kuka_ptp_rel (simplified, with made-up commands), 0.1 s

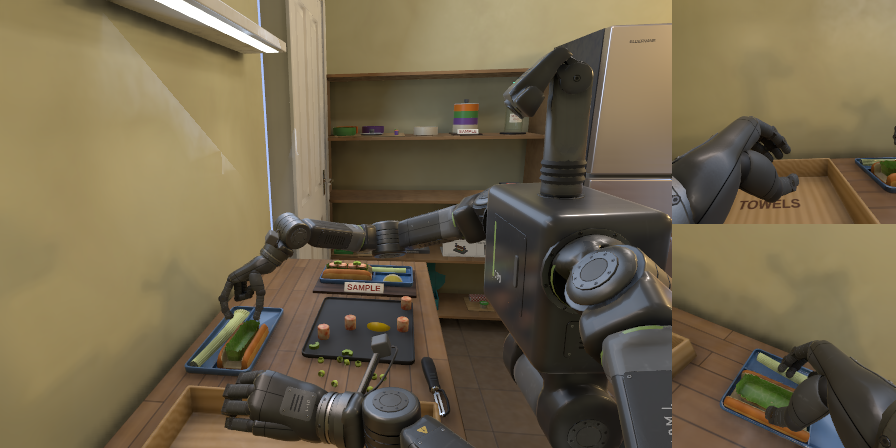R joints 61 38 -52 89 53 -66 52, 603 -161 963, 2 38 -93, 100 -7 0, 50, tips 15 13 125, 23 78 126, 6 78 126, -10 41 62, -22 40 56. L joints 42 69 -64 127 -24 -37 129, 488 182 1002, 58 -58 -57, -79 -22 -58, 29, tips 15 -25 125, 21 -69 126, 4 -69 125, -12 -70 121, -27 -72 109. Torso joints 307. Base. Camera 334 699 1404, 6 -96 -26, -100 -5 -2

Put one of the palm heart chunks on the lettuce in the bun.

R: PTP_REL {A1 0.79, A2 0.36, A3 -0.59, A4 0.09, A5 0.65, A6 -0.06, A7 0.22}
R: GRIP(50.3)
R: SET_thumb({thumb_x 0.8, thumb_y 1.1, thumb_z 0.0})
R: SET_ring({ring_x 0.0, ring_y -0.1, ring_z 1.5})
R: SET_little({little_x -0.3, little_y 0.0, little_z 1.0})
L: PTP_REL {A1 -0.19, A2 -0.09, A3 0.00, A4 -0.14, A5 -0.28, A6 0.05, A7 0.15}
L: GRIP(29.4)
SET_torso({t1 1.1})
